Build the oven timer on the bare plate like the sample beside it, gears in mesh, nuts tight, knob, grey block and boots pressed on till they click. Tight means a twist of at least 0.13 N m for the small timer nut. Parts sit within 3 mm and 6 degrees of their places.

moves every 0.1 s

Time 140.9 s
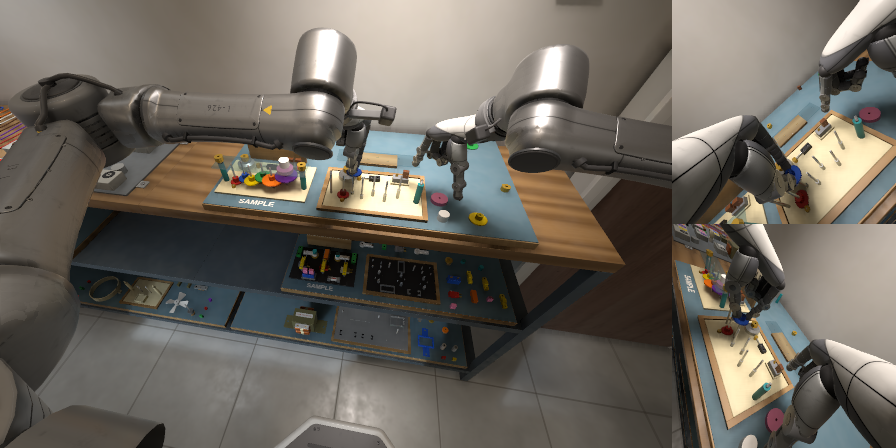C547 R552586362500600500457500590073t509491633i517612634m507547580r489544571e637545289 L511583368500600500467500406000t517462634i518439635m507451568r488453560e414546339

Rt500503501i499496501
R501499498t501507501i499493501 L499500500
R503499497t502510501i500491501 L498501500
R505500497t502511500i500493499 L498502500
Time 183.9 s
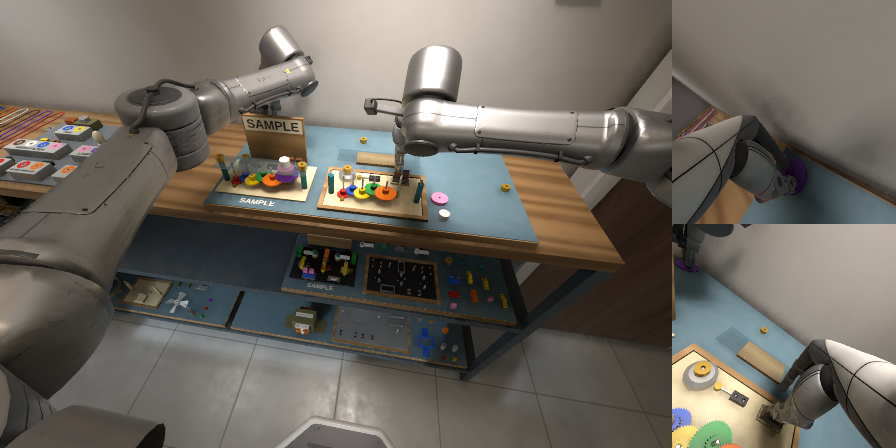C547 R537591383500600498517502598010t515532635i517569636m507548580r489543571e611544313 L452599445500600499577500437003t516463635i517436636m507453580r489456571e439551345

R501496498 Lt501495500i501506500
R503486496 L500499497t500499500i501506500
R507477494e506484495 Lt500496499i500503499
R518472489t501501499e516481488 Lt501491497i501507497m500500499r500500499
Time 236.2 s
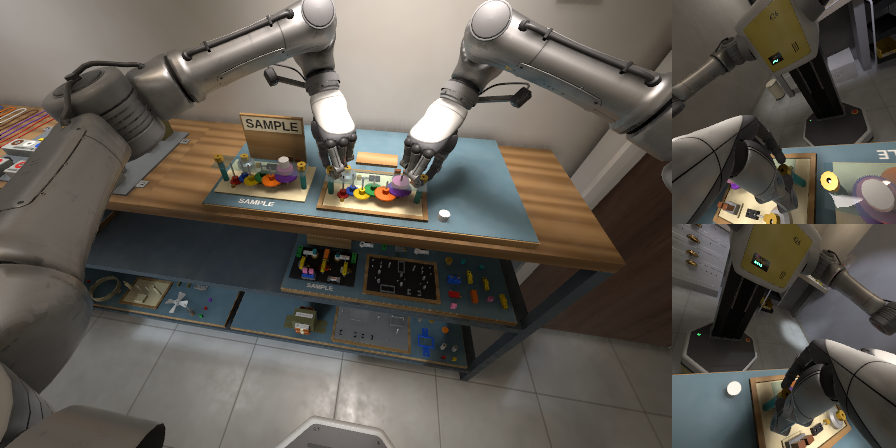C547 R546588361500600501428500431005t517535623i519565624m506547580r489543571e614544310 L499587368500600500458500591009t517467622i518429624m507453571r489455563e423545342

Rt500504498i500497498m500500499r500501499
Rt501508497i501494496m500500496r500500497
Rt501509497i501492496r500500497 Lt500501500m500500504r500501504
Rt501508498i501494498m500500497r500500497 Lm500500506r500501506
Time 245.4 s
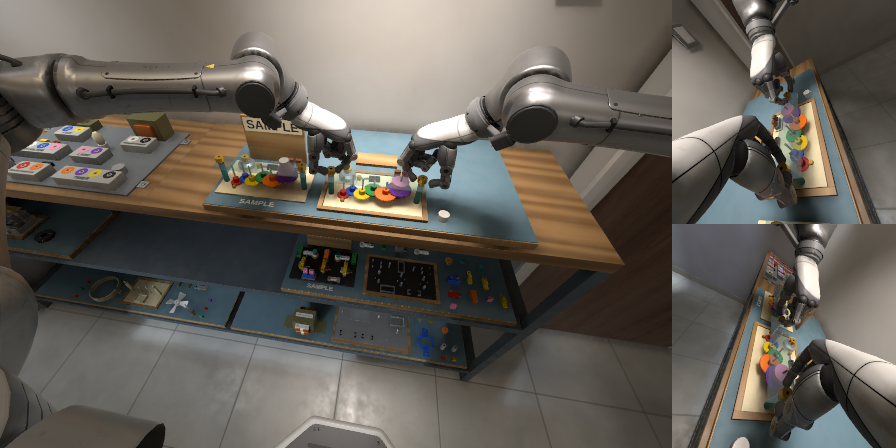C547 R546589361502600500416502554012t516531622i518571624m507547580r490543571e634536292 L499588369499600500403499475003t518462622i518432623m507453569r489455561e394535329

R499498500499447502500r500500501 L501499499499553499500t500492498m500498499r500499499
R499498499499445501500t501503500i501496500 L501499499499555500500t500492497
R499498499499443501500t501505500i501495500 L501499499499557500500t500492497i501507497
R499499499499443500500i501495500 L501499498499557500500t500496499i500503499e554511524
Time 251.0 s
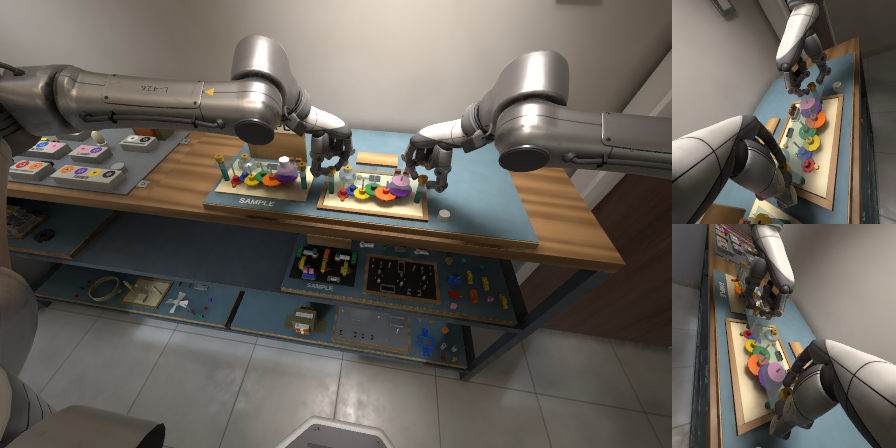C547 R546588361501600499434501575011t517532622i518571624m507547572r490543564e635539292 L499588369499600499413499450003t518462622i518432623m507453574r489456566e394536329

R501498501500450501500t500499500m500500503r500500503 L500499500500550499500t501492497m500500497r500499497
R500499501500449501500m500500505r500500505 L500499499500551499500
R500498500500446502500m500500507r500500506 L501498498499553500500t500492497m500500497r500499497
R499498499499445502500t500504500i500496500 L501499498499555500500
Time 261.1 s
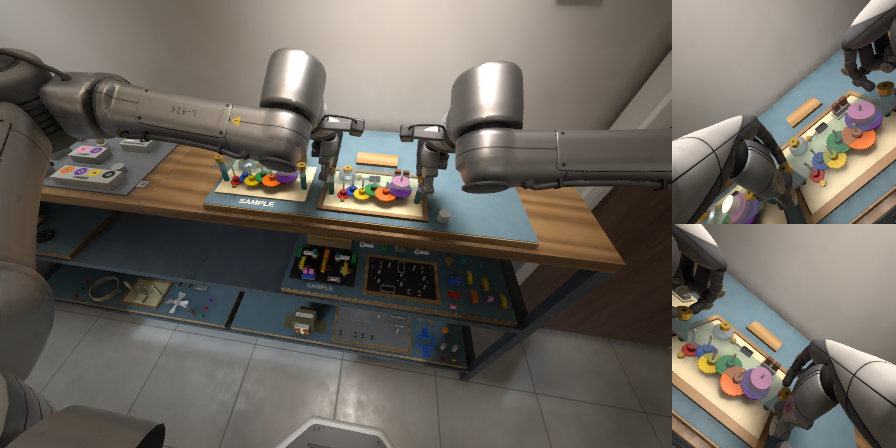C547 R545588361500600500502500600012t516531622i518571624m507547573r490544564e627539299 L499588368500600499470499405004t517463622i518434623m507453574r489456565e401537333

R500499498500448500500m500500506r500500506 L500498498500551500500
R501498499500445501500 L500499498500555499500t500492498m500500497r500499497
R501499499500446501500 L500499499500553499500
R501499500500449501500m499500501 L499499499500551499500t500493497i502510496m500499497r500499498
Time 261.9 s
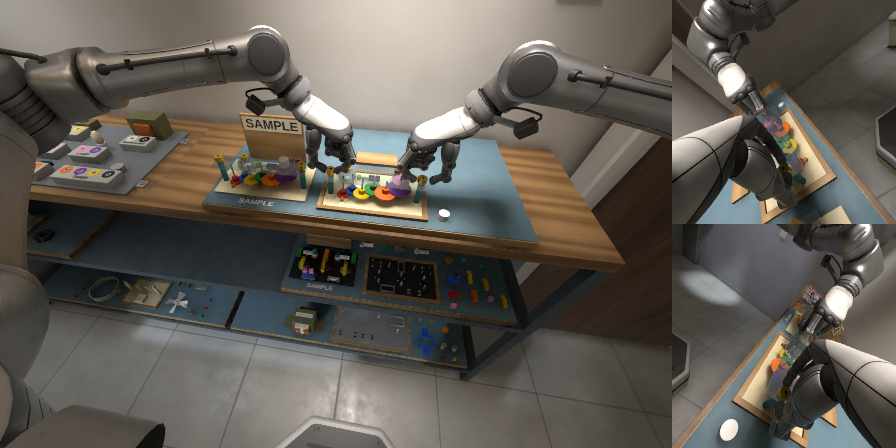C547 R546588361501600501400501507011t517531622i518570624m507547580r490544571e629540298 L498588369499600500403499525004t518463622i518433624m507452568r489454561e400539333

R498498498499443501500t501505500 L500499497500557500500t500495499i501507498
R499498498499443500500t501505500i501495500e453509537 L499498497500557500500t500499500i500502500m500501500r500501501
R499498498499449500500t500501500i500499500 L499499497500551501500t500500499i500499500m500501501
R499498498499470499500t500504498i500496498m500500499r500500499 L500499498500530501500t500500499
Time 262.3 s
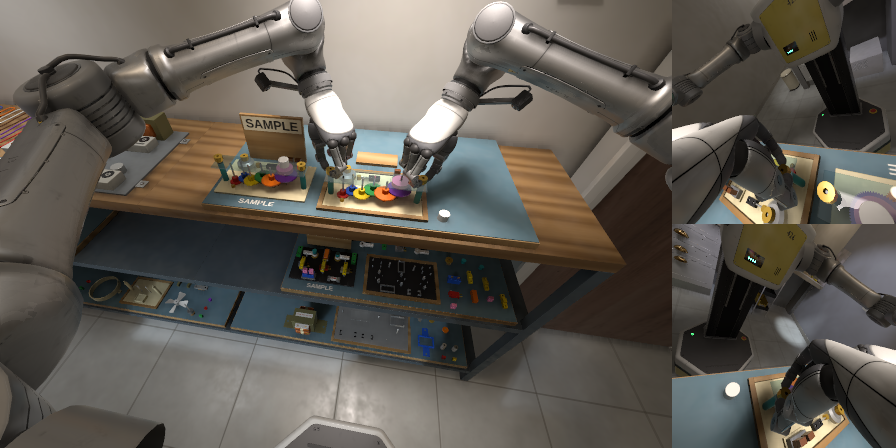C547 R545588361499600501420500440005t517535623i519567624m507547580r490544571e613545310 L498588368501600500443501582005t517464623i518433624m507452568r489454561e419543341

R499499498499496499500t501507497i501494497m500500497r500500497 L501499499500503501500t500500499i500498499
R499499498500526499500t501510496i501492496m500500496e517497489 L500499499501473501500i500498500e480496495
R499498498500547499500t501507498i501495498r500500497 L500499499501453501500t500502500i500496500
R499498498500555500500t500507498m500500497r500500497e540491468 L499498498501444500500i500498500e451490481
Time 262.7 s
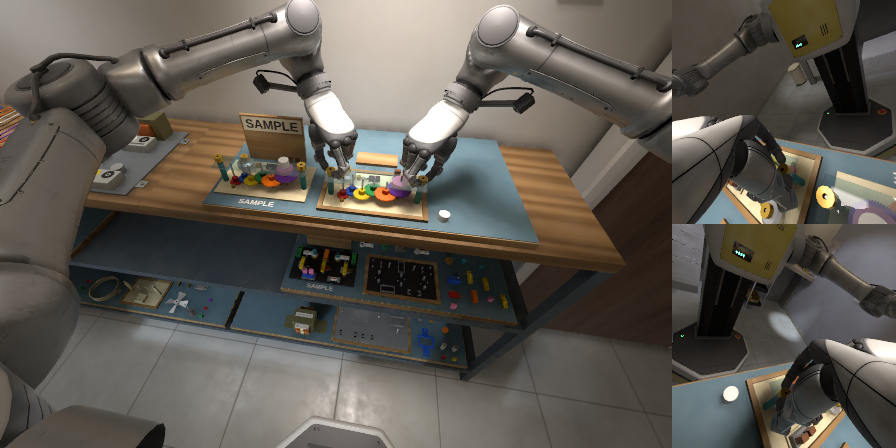C547 R545589360501600500410501456004t517535622i519565623m507547576r490544568e619544306 L499588368499600500429499570008t517466622i518430623m507452569r489455561e413542338

R500499499501556500500t501508498i501495498m500500497r500500497 L499499499501442500500t500503500
R500499499501556500500t501509497i501494497m500500497r500500497 L498499499501443499500m500500501r500500501
R500499499501555501500t501509497m500500497r500501497 L499499499501445499500t500502500m500501506r500501505
R500499499501553501500t501509497i501493497m500500497r500501497 L500499499501448498500m500500506r500501506
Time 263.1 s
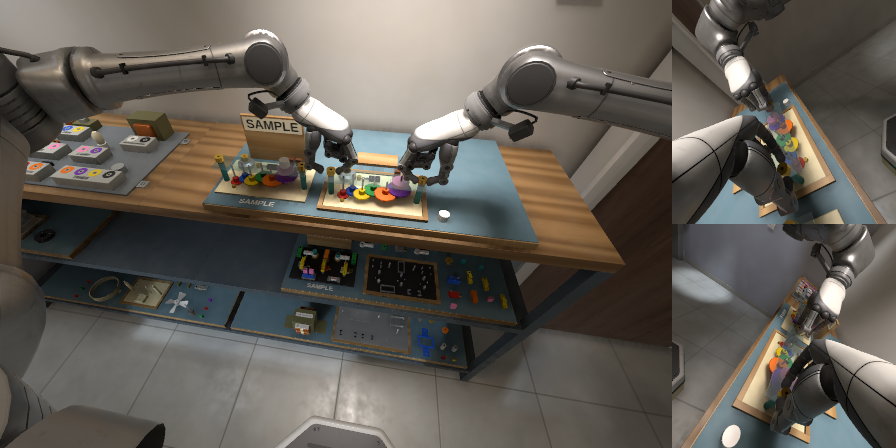C547 R546589361502600499406502535004t517536622i519565623m507547572r490544564e632537294 L498588369498600500400498496012t517469622i518429623m507452571r489455563e396535330

R500498499501550501500t501509498m500500497r500501497 L501499498501450498500t500499500m500501510r500501508
R500499499502551501500t501508498m500501497e502507498 L501499498501449499500t501496500i500504500m500500507r500501506e495516500
R499499499502553500500t501507498r499501499 L501498498501447499500
R499499499501556500500t500503499i500497499m500500501r500501500 L501499499502444499500t501495500i499500500
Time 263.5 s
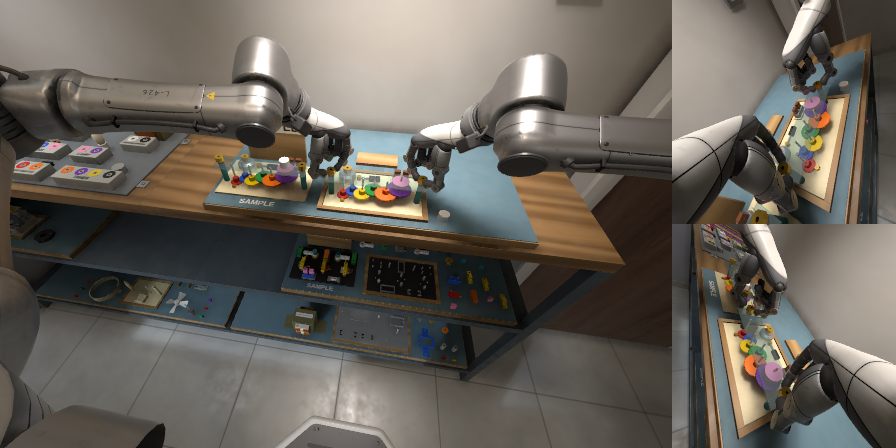C547 R545589361500600499455501589004t517537622i519566623m507548569r489545561e634537292 L498588369499600498429498429008t517466622i518431624m507453580r489457571e394538329

R500498499501556499500t500499500i500499500r500500501 L501499499502444500500t501496500
R500498499502541499500i500500499 L501498498502459500500t501496500
Rt500499499i500500499r500499501 Lt500498499i500503499
R501499499500488499500t500499499i500501499 L501498499501512500500t500495498i501506498m500500497r500500498
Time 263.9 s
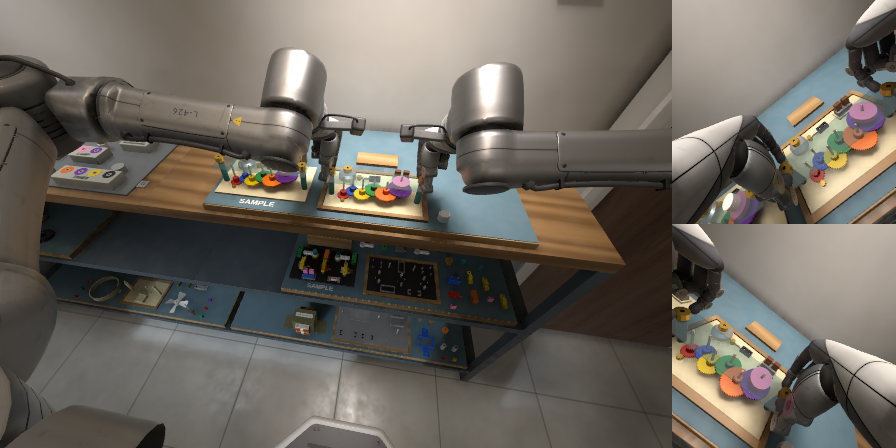C547 R545589361499600500510500599006t517535622i519568623m507547570r489545562e626539300 L498588368500600499478499402006t517464623i518430623m507453580r489457571e403539334

R500499499499462499500t500498500i500502500e520498480 L501499499501538500500t501492497i502509497r500500497
R500499499500448500500t499497500i500503500 L500498499501552500500t500492497m500500496r500500497
R501499499501445501500i500502500 L499498499500555499500t500492497i501508497m500500497r500500497
R502499500500446501500t500498500m500499504r500499504 L500498499500554499500t501493498m500500497r500500497
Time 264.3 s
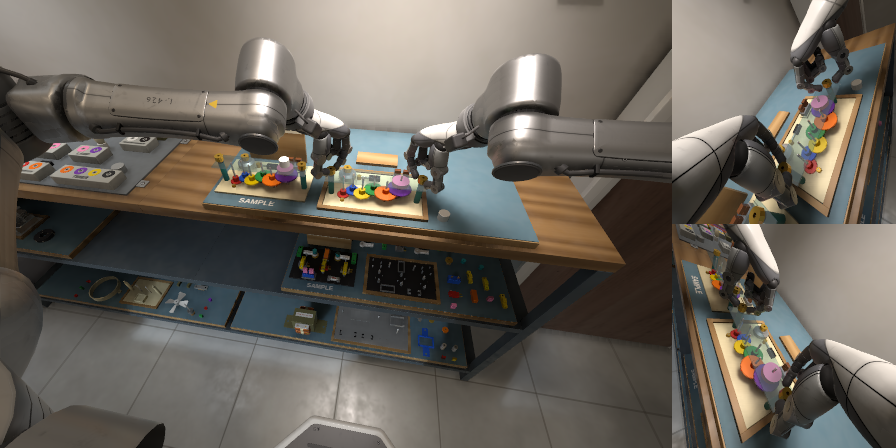C547 R545589361501600499448501585010t517532622i519570623m507547570r489545562e634537292 L498588369498600499424498435003t518462621i519432623m507453576r489457568e394538329

R501498500500448501500m500499506r500499505 L500498500500552499500t500493498m500500497r500500497
R500498500500449501500t500499500i499500501r500499505e492508511 L499498500500551499500t500493498m500500497r500500497
R500498500500448501500m500501504r500500503e484523522 L500498500499552499500
R499499499500446501500t500502501i499499501m500501505r500500504 L501498499499554499500t500493498m500500497r500499497
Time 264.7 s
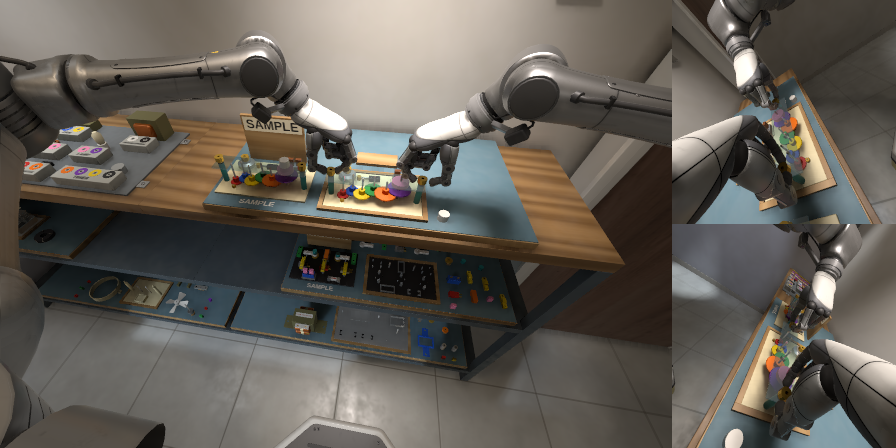C547 R546589361501600500404501527011t517531622i518571623m507546577r489544568e632540295 L498588369498600500400498505003t518462622i518432623m507453572r489457564e397538331

R499499499499444501500t501504500i501496500m500501504 L500498498499556499500
R499499499499442501500t501504500i501495500 L500498498499557499500t500495498i501505498r500500499
R499499498499442500500t501505500i501495500 L500498498499557500500t500499500i500501500m500500501r500501501e556509522
R499498498499449500500t500500501i500495500 L501498498500551501500t500500499i500499500m500500502r500501502
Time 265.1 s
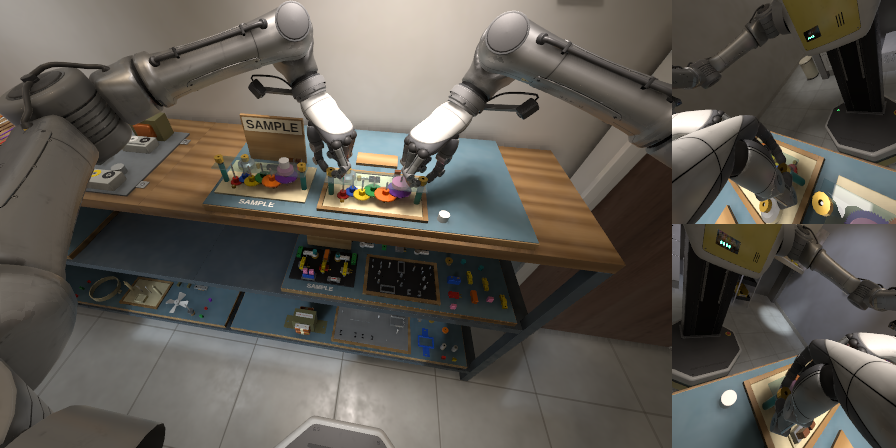C547 R546589361500600501410500457006t517534622i519567624m507547580r489544571e617546308 L498588368501600500428500569004t518462622i518432623m507453570r489456562e415545339

R499498498499470499500t500502499i500498499m500500499 L501498498500530501500t500501500
R499499498500496499500t501506497i501495497m500500497r500500498e492498506 L500499498500504501500i500499500
R499499498500526499500t501509496i501493496m500500496r500500497e518498488 L500499498501474501500t500501500i500498500
R500499498500547500500t501508498i501495498r500500497 L500499498501453501500t500502500i500497500e460493487
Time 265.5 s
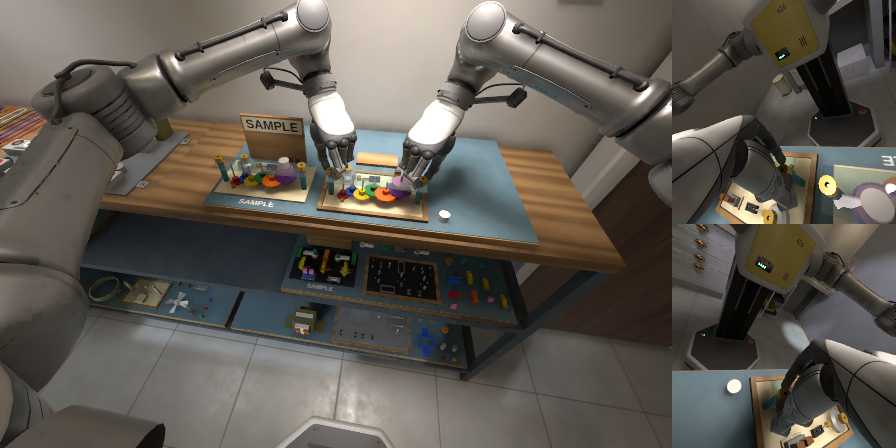C547 R545589361500600500420500440005t517535622i519565623m507547578r489544569e614546309 L499588368500600500444500583007t517465622i518431623m507453572r489457564e418544340

R500499498500556500500t500507498m500500497r500500497e541494468 L499498498500444501500i500499500
R500498498500557500500t501508498i501495498m500500497r500500497 L499498499500443500500
R500499499501556501500t501508497i501494497m500500497r500500497 L499499499501444499500t500501500m500500501r500500501
R500499499502554501500t501508498m500500497r500500497 L499501499501445499500t500502500m500500504r500500504
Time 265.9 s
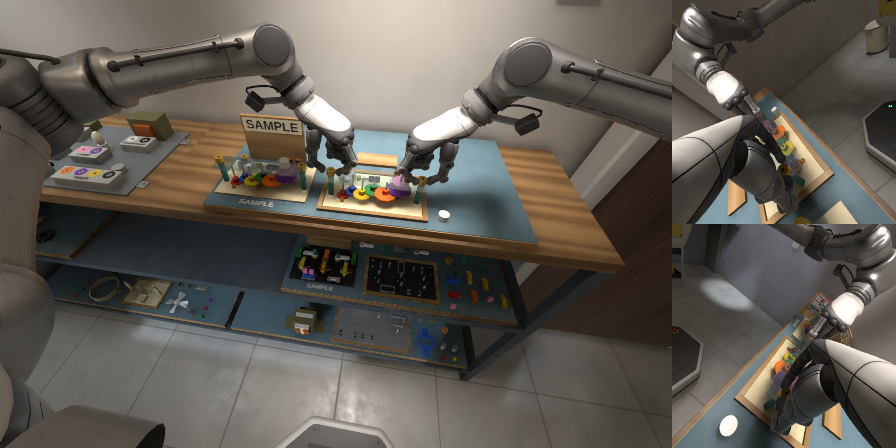C547 R546589361501600499401502517004t517536622i519565623m507547574r489544566e630541297 L499588369498600500401498516009t517467622i518430623m507453572r489457564e399538332

R500499499501552501500t501509498i501492497m500500497r500501497 L499499499501447499500t500503500m500500506r500500505
R500499499501551501500t501508498m500500497r500501497 L500499498501449498500t500499500i499499500m500500507r500500506e487498491
R499499499501551500500t501508497m500500497e502505499 L501499498501449498500t501496500
R499499499502553500500t501507498i501492497r500501498 L501499499501447499500e506512506
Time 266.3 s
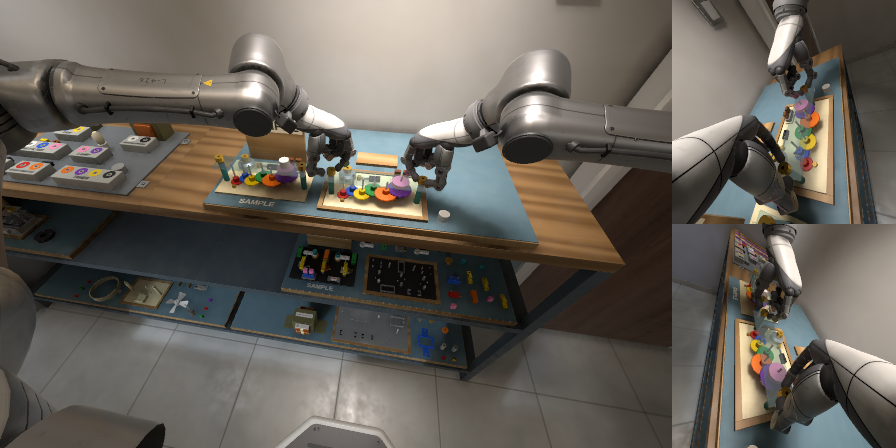C547 R546589361501600498439502579003t517537622i519566623m507547570r489545562e635539292 L498588369499600498417498444010t517467622i518429623m507453580r489457571e393535328

R500499499502555500500t500503499i500497499m500501500r500501500 L501499499502445500500t501495500
R500499500501556500500t500499500i500501500m500500502r500500501 L501499499502444500500t501496500
R500498500501541499500 L501498499502459500500t501496500
Rt500499500r500499501 Lt500498499i500503499m500500499r500500499
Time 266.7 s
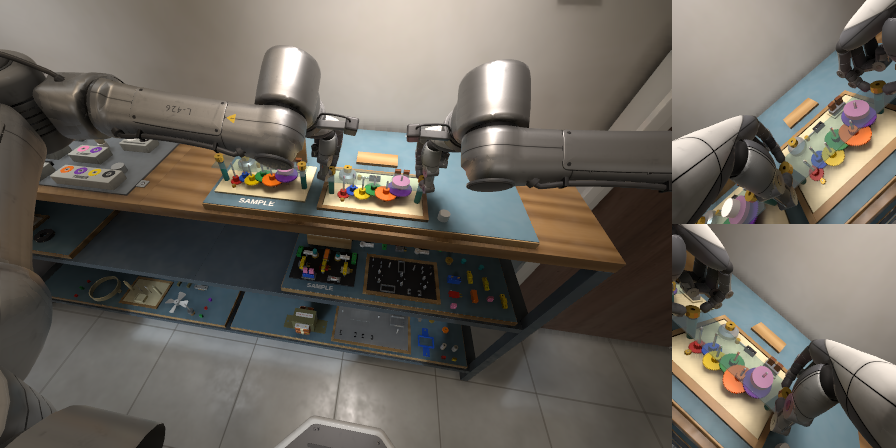C547 R545588361499600499507501600006t517535622i519567624m507548571r489545562e627541300 L498588368500600499475499403006t517463623i518428623m507453580r489457572e402538334

R500499499501489499500i500501500 L501498499501512500500t500495498i501506498m500500497r500500497
R500500498500465500500t500498500i500502500 L501499499500538500500t500492497i501508497m500500496
R501499498500452500500t500496500i500504500 L500499499500552500500t500492497r500500497e471496483
R501499499500450500500 L500498499501555500500t500492497i501507498m500500497r500500497
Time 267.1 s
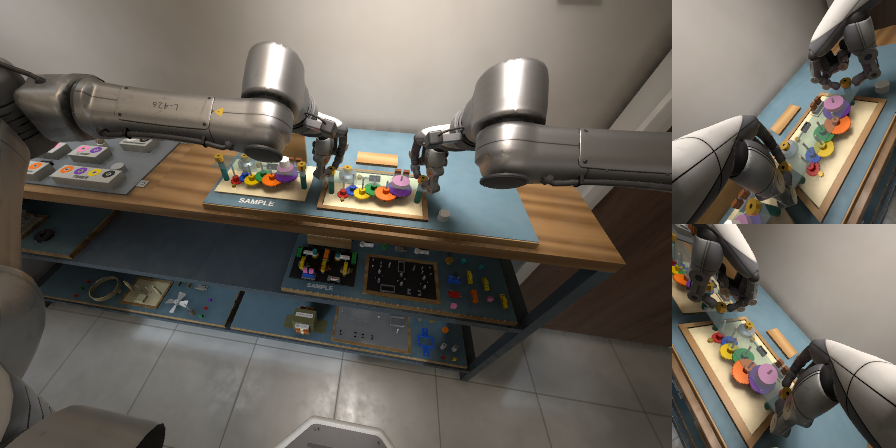C547 R545588361500600499478501598008t517534622i519569624m507547571r489544563e632541295 L499588368499600499446498416003t518462622i518431622m507453577r489457569e395537330

R501499500500451501500t500498500 L500498500501554499500t500493498m500500497r500500497
R501499500500452501500 L500499500500552499500t500493498m500500497r500500497
R501499500500453501500 L500498500499551499500t500493498m500500497r500499497
R500499500500453501500 L501498499499552499500
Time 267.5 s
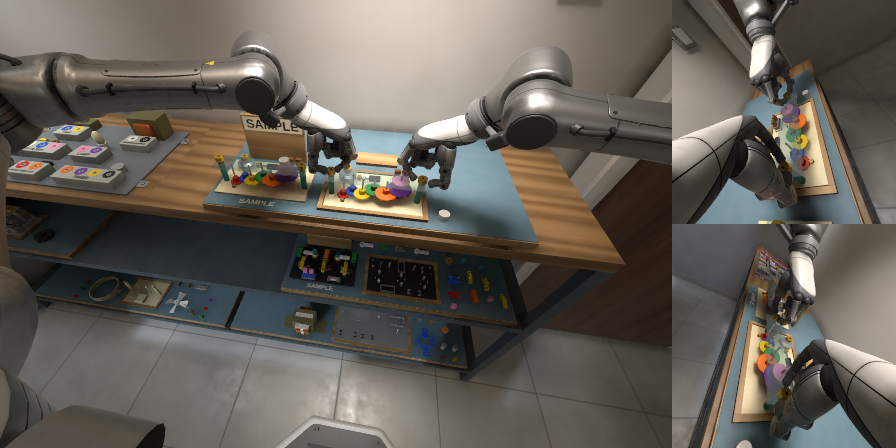C547 R546589361501600500415501553012t517531622i519571623m507547571r489544563e634538292 L498588369499600500401499487003t518461622i518431623m507453573r489456564e395535329

R500499500500451501500t500502500i499498500m500500509r500499509 L501499498500554499500t500493497m500500497r500499497
R499499499500448501500t501505500i500496500 L500499497500556500500t500492497i501508497m500500497
R499499498499447501500i500496500e467514532 L500499497500557501500t500495498i501505498m500500498
R499498498499447500500t501505500i500496500 L500499497499557501500t500499500i500501500m500500501r500500501
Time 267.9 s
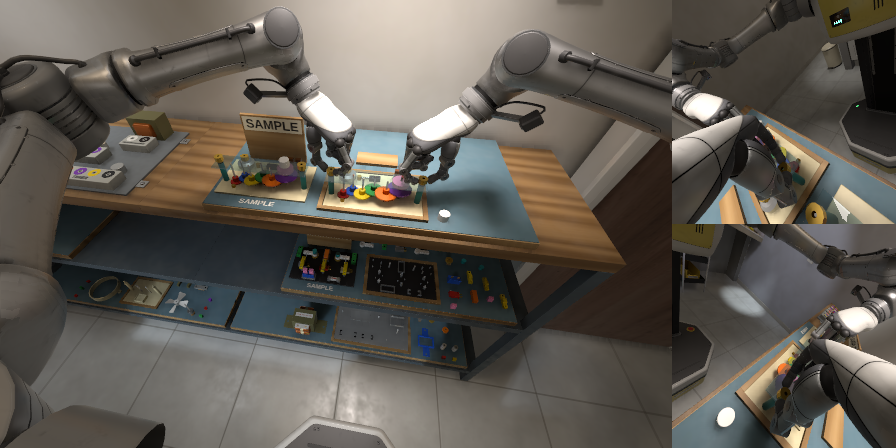C547 R546589361500600501402500483007t517534622i519568623m507547580r489543571e625543301 L498588369501600501421500562003t518461622i518432623m507453569r489455562e409542337

R499498498499454500500t500499500i500496500 L501498498499551501500t500501500i500499500m500500502r500500502e553503517
R499499499499473500500i500495500 L501499498500530501500m500500502
R499499498500497499500t500502499i500499500 L500499498500510502500t500500499i500498500
R499499498500523499500t501506498i501497498m500500499r500500499 L499500497t500500499i500498500
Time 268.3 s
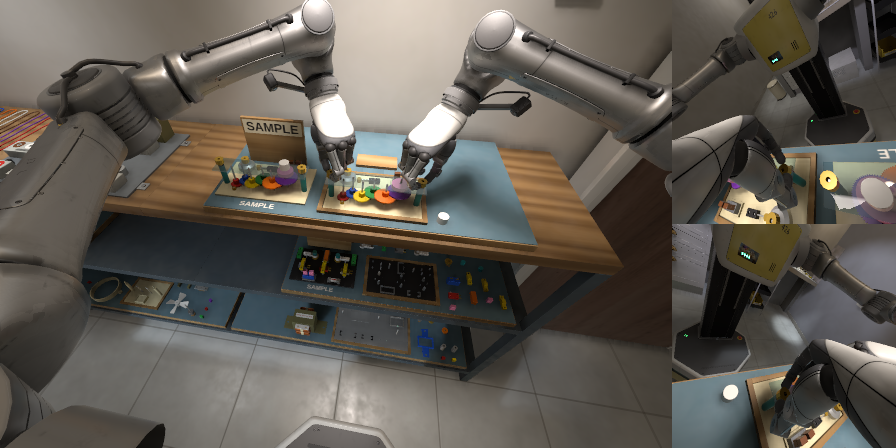C547 R545590360500600500416500446007t517533622i518565624m507547580r489543572e617546308 L499589368501600500458501591006t517464622i518431623m507453572r489455563e422544341

R500499499500543499500t501510497i501494497m500500496r500500497 Lt500502500i500497500
R501499498500551500500t501512497i501493497e534490470 L500499498501500501500i500499500
R501499498501553500500t501510497i501493497m500500497r500500497
R500499499501553501500t501509498m500500497r500500497 Li500502500
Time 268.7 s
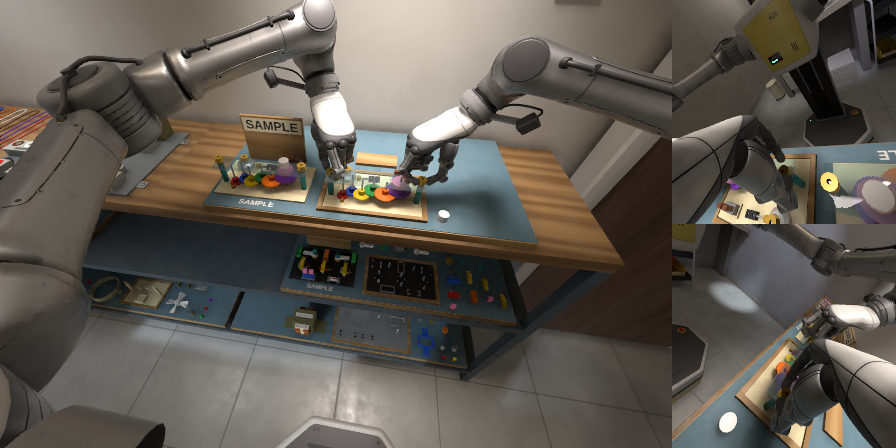C547 R545589361501600499401502511004t517536622i519565623m507547576r489544568e629540297 L499588368500600500458500591009t517466622i518429623m507453572r489455563e422544342

R500499499501552501500t500508498m500500497r500500497
R499499499501551501500t500509498m500500497r500500497 Lm500500501
R499499499501551500500t500508497m500500497r500501497 Lt500502500m500500503r500501503
R500499500501551500500 Lm500500503
